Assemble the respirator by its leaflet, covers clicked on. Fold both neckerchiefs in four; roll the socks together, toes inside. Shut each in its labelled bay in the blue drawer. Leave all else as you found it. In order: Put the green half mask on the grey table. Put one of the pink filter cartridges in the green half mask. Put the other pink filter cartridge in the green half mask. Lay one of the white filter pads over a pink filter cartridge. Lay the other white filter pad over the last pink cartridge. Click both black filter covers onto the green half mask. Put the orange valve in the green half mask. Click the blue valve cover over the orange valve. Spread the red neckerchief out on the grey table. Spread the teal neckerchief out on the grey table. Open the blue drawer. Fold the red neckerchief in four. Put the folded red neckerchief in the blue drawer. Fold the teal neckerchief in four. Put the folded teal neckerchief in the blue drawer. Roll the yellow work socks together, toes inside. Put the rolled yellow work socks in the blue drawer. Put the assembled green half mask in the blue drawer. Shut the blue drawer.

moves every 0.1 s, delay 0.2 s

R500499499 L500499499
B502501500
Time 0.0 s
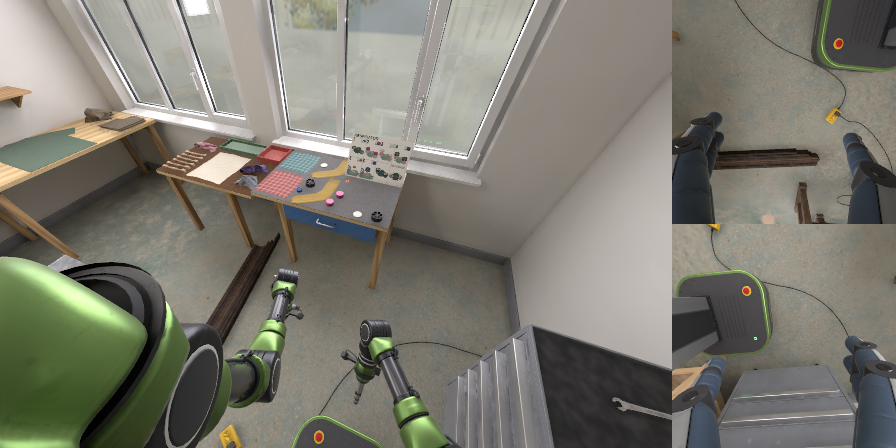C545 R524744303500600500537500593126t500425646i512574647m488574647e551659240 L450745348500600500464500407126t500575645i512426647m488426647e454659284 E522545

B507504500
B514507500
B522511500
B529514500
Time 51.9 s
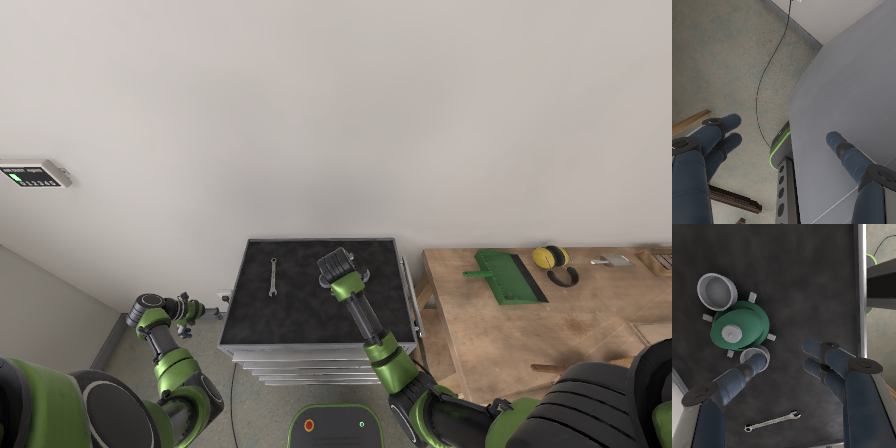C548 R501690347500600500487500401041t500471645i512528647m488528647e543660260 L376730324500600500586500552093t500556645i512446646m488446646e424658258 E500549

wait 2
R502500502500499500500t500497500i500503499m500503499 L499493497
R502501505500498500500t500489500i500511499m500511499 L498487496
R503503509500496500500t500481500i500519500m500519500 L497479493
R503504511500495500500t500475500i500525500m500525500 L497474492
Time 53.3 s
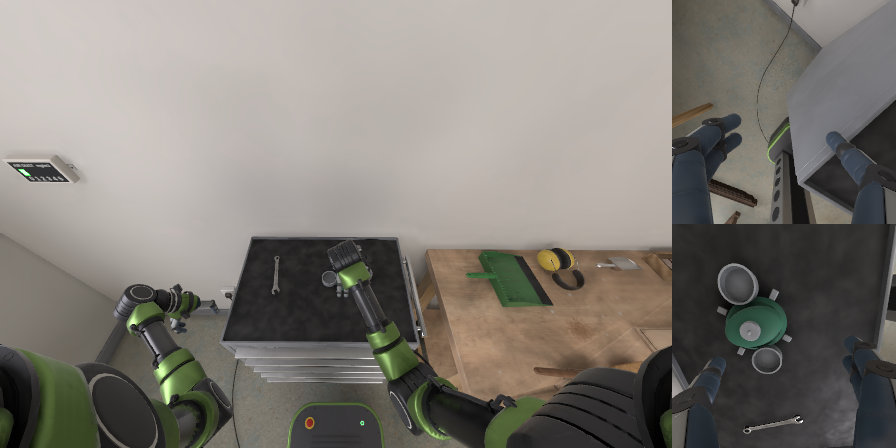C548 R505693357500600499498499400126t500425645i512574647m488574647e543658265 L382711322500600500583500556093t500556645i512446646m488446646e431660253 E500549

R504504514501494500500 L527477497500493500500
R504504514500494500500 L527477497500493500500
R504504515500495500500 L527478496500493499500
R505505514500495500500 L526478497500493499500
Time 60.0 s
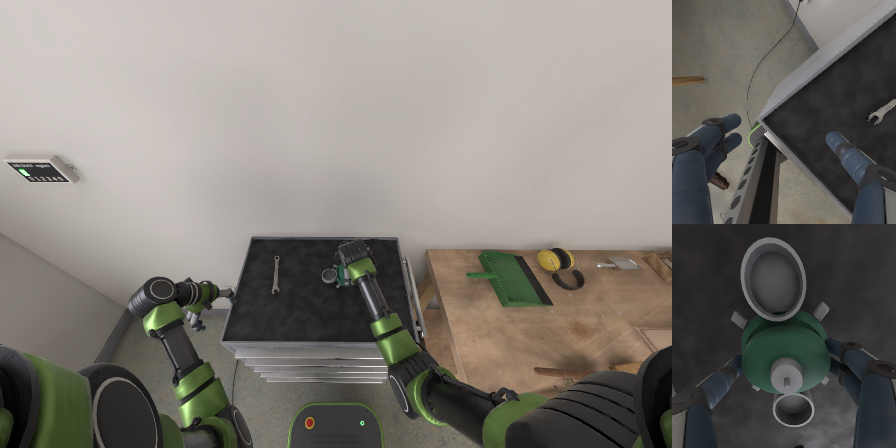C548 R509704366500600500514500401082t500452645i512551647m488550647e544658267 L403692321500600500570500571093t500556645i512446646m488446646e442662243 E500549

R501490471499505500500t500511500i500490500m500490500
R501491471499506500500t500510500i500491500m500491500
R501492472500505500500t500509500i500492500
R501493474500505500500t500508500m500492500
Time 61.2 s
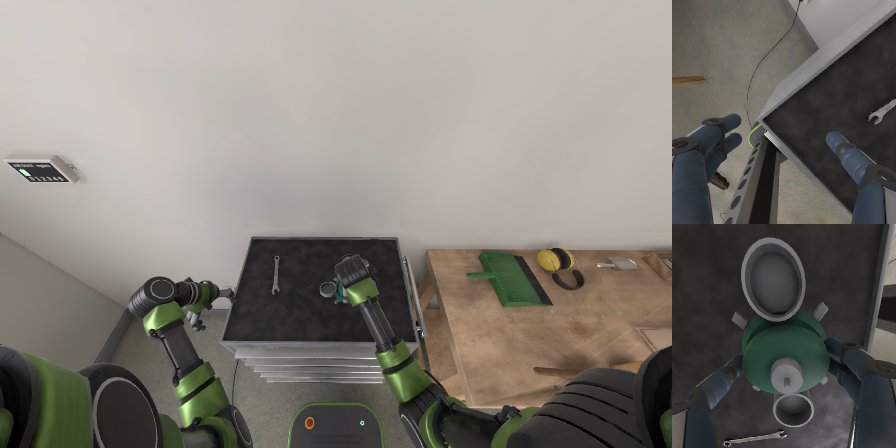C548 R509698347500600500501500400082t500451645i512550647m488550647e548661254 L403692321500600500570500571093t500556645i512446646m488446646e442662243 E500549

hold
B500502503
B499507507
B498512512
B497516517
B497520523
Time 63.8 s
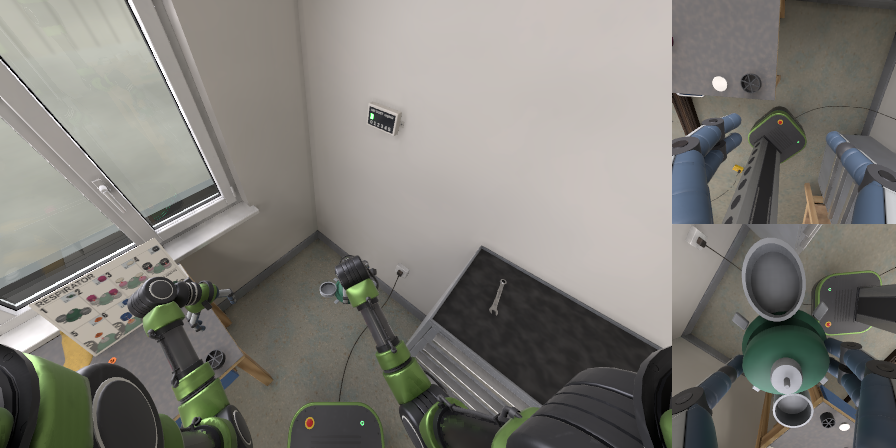C549 R498696345500600500506500400081t500451645i512550647m488550647e537659255 L394691315500600500567500574093t500556645i512446646m488446646e432660236 E500549

B487565571
B487563570
B487561568
B488560566
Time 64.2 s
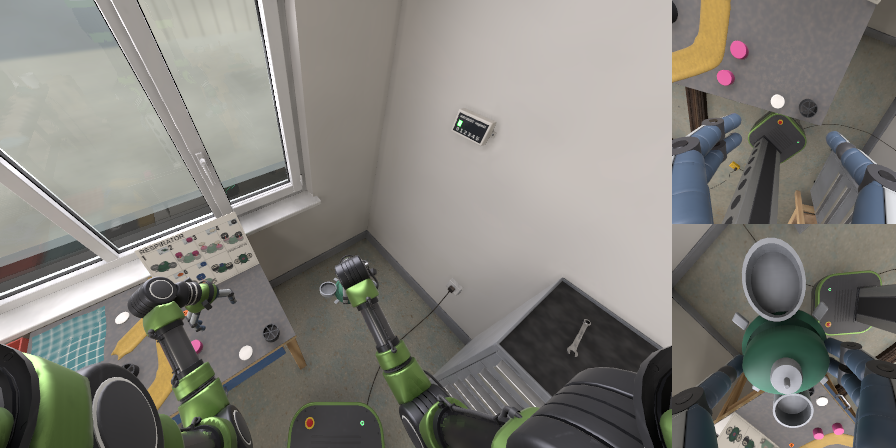C549 R490696347500600500510500401081t500451645i512550647m488550647e538659257 L387691312500600500564500577093t500556645i512446646m488446646e433660237 E500549

B488558563
B489555561
B490552558
B491550554
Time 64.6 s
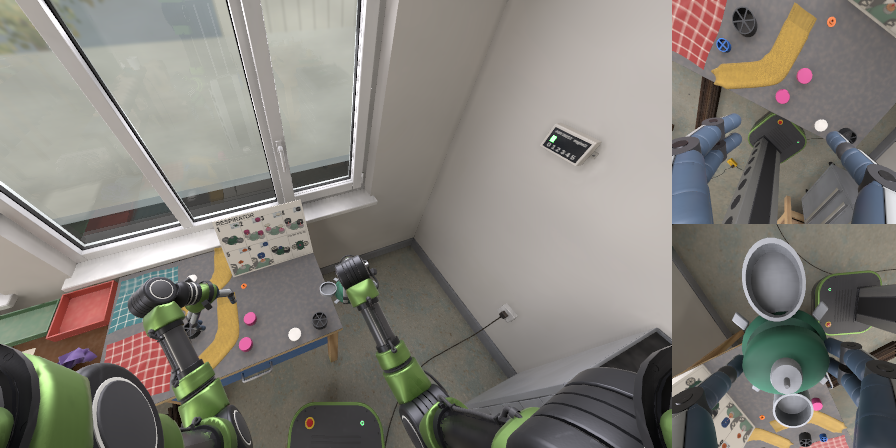C549 R500696346500600500505500400081t500451645i512550647m488550647e539659255 L396691317500600500568500574093t500556645i512446646m488446646e434660238 E500549

L502499499 B491546551
B492543547
B493539543
B494535538
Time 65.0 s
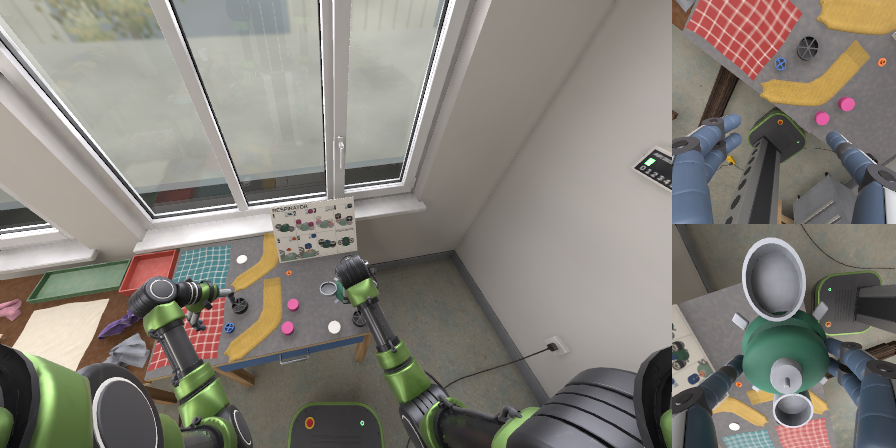C549 R501696347500600500505500400081t500451645i512550647m488549647e541659255 L396690317500600500568500574093t500556645i512446646m488446646e436660239 E500549

B494531534
B495527529
B496522525
B498517520
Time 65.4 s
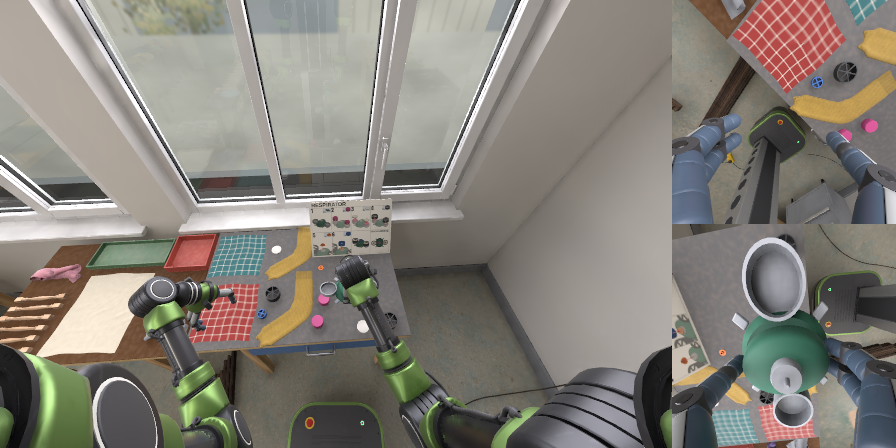C548 R507698347500600500504500400081t500451645i512550647m488549647e549661255 L402692318500600500568500573093t500556645i512446646m488446646e443662242 E500549

B498513514
Rt500508500i500493500m500493500 B499509509
hold
hold
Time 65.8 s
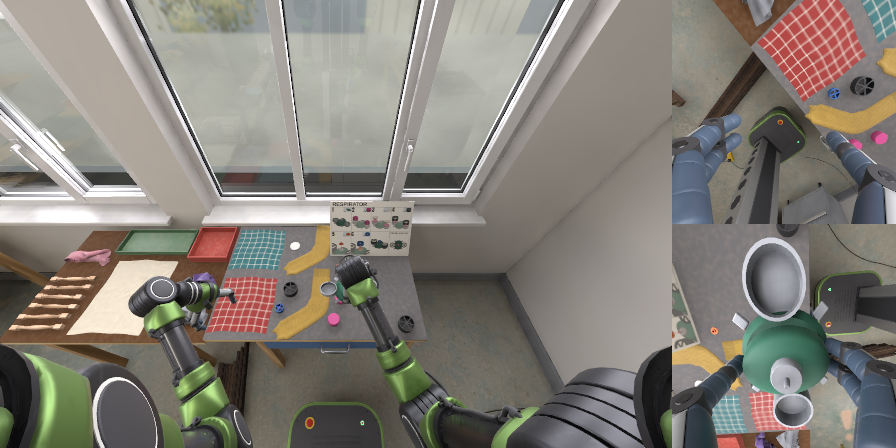C548 R510689349500600500501500400081t500451645i512550647m488549647e550652256 L405684323500600500570500571093t500556645i512446646m488446646e444653245 E500549

hold
hold
hold
hold
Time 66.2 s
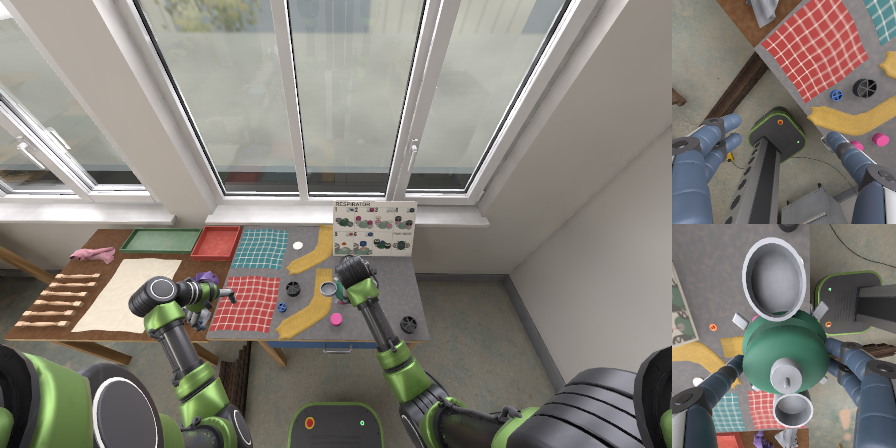C549 R510697347500600500500500400081t500451645i512550647m488549647e548660253 L404691322500600500571500570093t500556645i512446646m488446646e442661244 E500549

hold
B505500500
B515500500
B527500500
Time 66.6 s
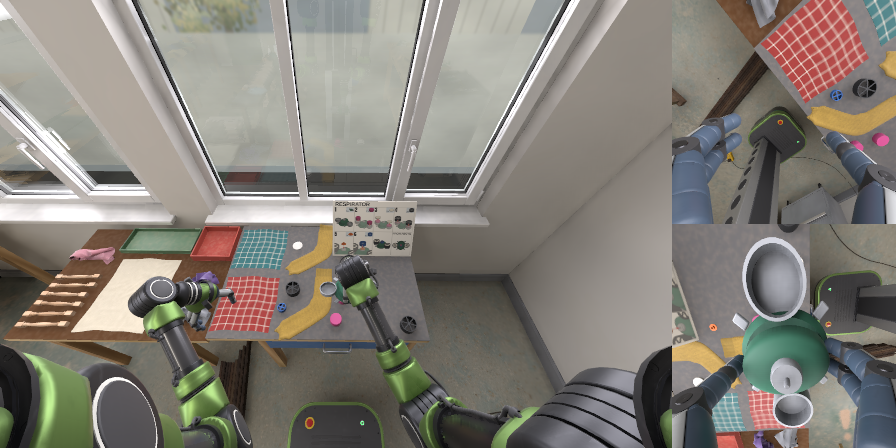C549 R509697347500600500500500400082t500451645i512550647m488549647e547660254 L403691322500600500571500570093t500556645i512446646m488446646e441661245 E500549

B537500500
B545500500
B550500500
B551500500
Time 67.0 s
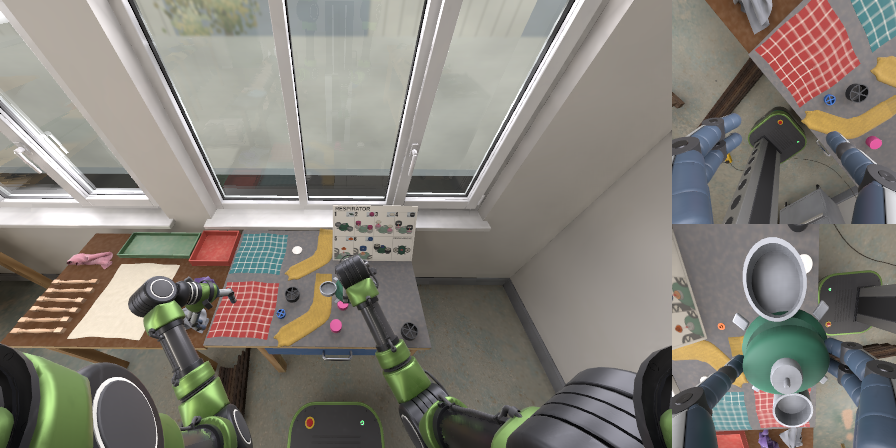C548 R510696357500600501501501400082t500451645i512551647m488549647e549660268 L404691332500600500571500571093t500556645i512446646m488446646e442661258 E500549

B548500500
B542500500
B534500499
B523500499
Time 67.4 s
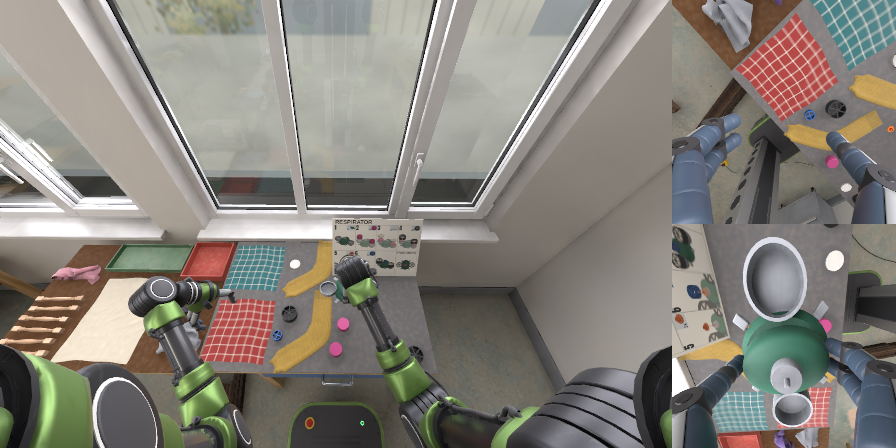C549 R514693353500600500500500400081t500451645i512551647m488549647e553656260 L409687328500600499571501571093t500556645i512446646m488446646e447656251 E500549

B511500500
hold
Rm500495500
Rt500507500
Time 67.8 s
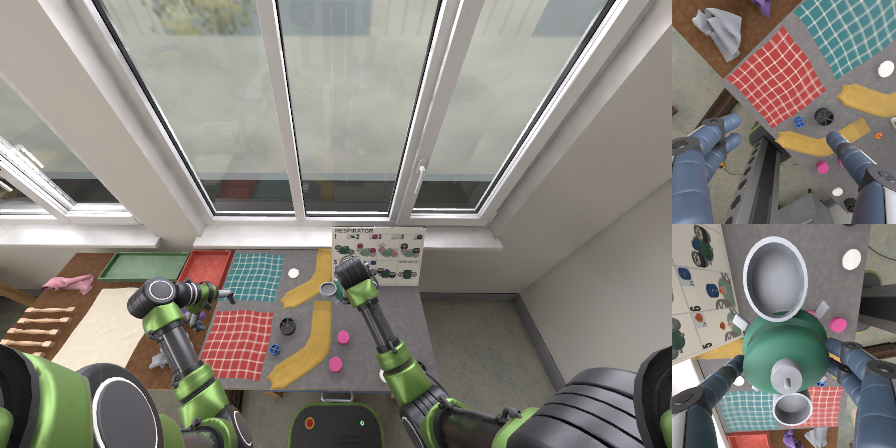C549 R514695347500600500501500400081t500451645i512551647m488549647e552658253 L408689322500600500571501571093t500556645i512446646m488446646e446658243 E500549

hold
hold
hold
hold
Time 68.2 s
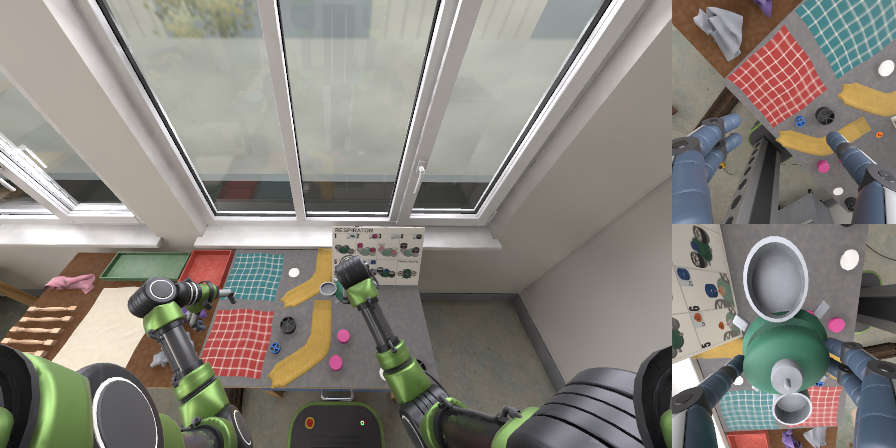C548 R511691345500600500500500400082t500451645i512551647m488549647e549654252 L406685320500600500571500570093t500556645i512446646m488446646e443655243 E500549

hold
hold
hold
hold
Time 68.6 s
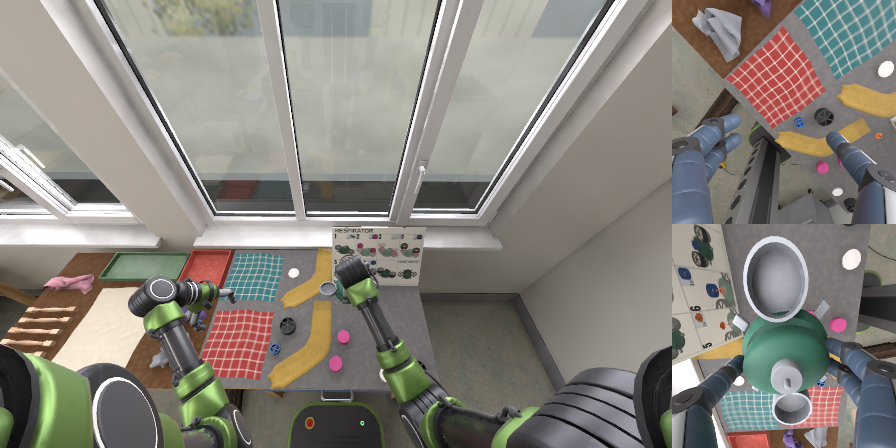C549 R514695348500600500501500400082t500451645i512551647m488549647e552658255 L408689323500600500571500571093t500556645i512446646m488446646e446659245 E500549

hold
hold
R501501499 L501501499
R501505498e500506500 L501505498e500506500
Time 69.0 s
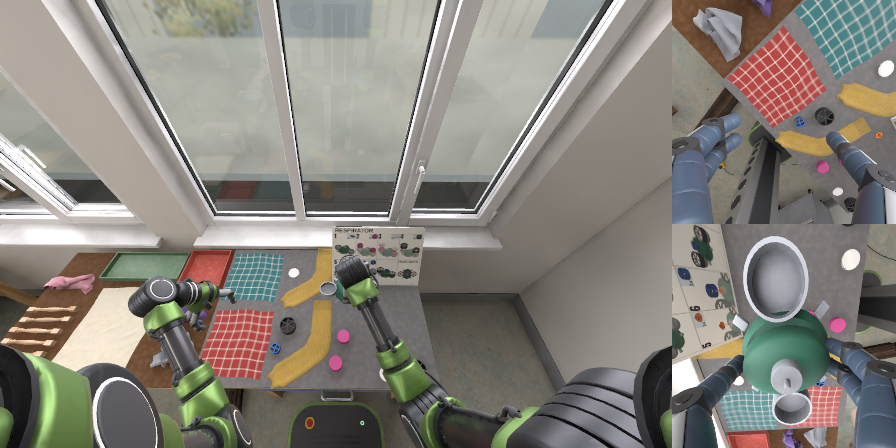C549 R511691344500600500500500400082t500451645i512551647m488549647e549654251 L406686320500600500571500570093t500556645i512446646m488446646e443655242 E500549

R501511498e500513500 L501511498e500513500
R501518498e500520501 L501518498e499520501
R500524499e500524501 L500524499e500524501
R500530500e500526500 L500530500e500526500
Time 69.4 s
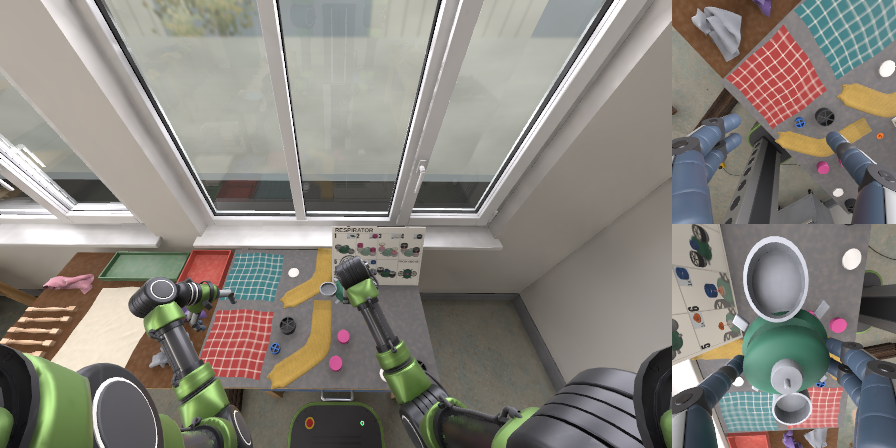C549 R511693344500600500500500400082t500451645i512551647m488549647e549657250 L406687319500600500571500570093t500556645i512446646m488446646e443658241 E500549

R500530500e500527500 L500531500e500527499
R501530499e500527500 L501530499e501527499
R501527498e500527500 L501528498e500527500
R501527498e500527500 L501526498e500527500
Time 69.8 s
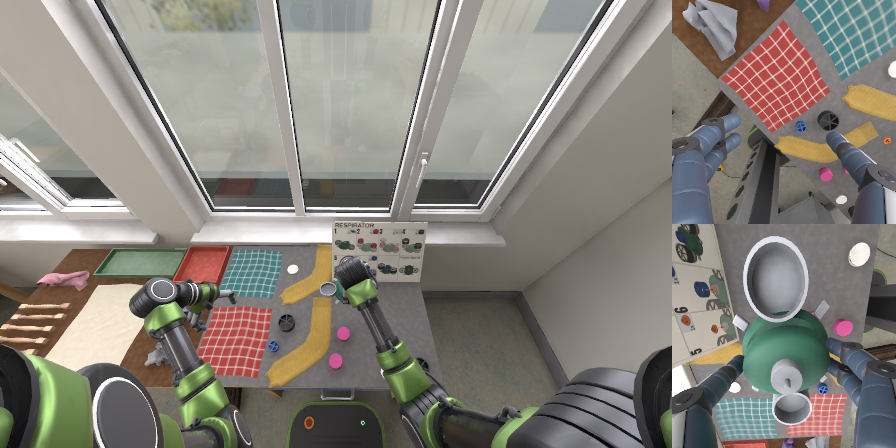C549 R509700348500600500501500400082t500451645i512551647m488549647e548662255 L404694323500600500571500571093t500556645i512446646m488446646e442663245 E500549

R501526499e500527501 L501526499e500527500
R501525499e500527501 L501525499e499527501
R501525499e500527501 L501525499e499527501
R500525499e500527501 L500526499e499527501
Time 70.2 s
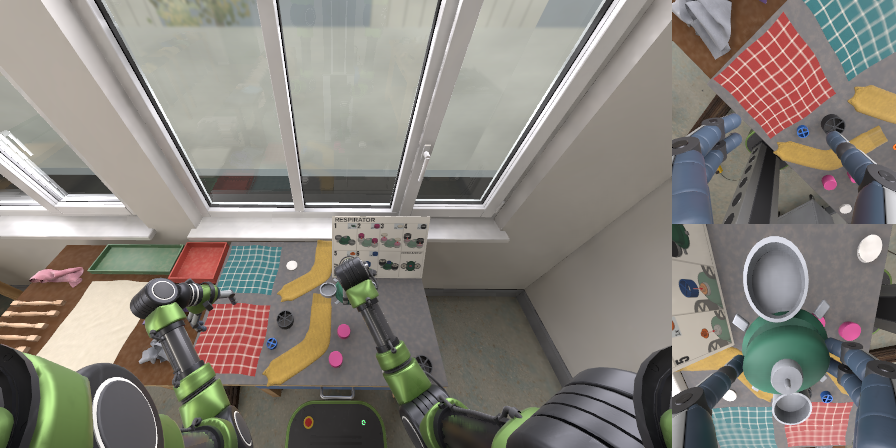C549 R507699348500600500501500400082t500451645i512551647m488549647e546661255 L401693323500600500571500571093t500556645i512446646m488446646e440662244 E500549

R500526499e500527501 L500526499e500527501
R500526499e500527501 L500526499e500527501
R501527499e500527500 L501527499e500527500
R501526499e500527501 L501526499e500527500
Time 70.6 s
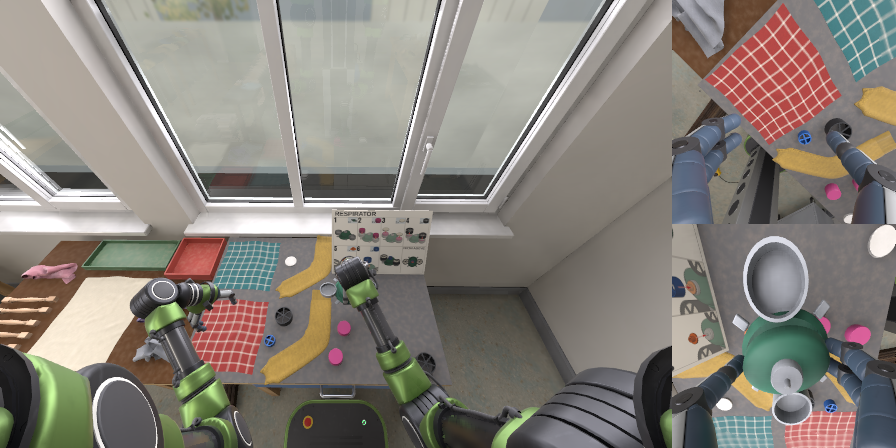C549 R513694348500600500501500400082t500451645i512551647m488549647e552657254 L407689322500600500570500571093t500556645i512446646m488446646e446658244 E500549

R501525499e500527501 L501525499e500527501
R501526499e500527501 L501526499e500527501
R501525499e500527501 L501526499e500527501
R501524499e500527501 L501524499e499527501
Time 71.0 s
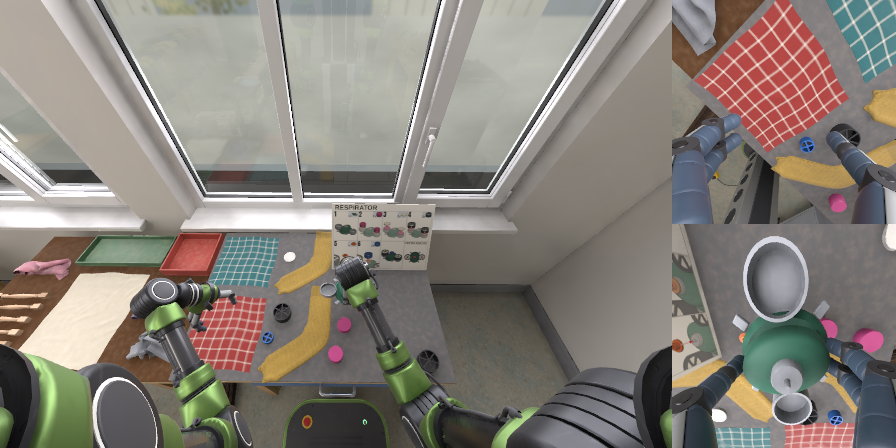C548 R511694346500600500500500400082t500451645i512551647m488549647e549657253 L405688322500600500571500570093t500556645i512446646m488446646e443657244 E500549

R500520499e499527502 L500520499e499527502
R500514499e499521502 L500514499e498521502
R500507499 L500508499
hold
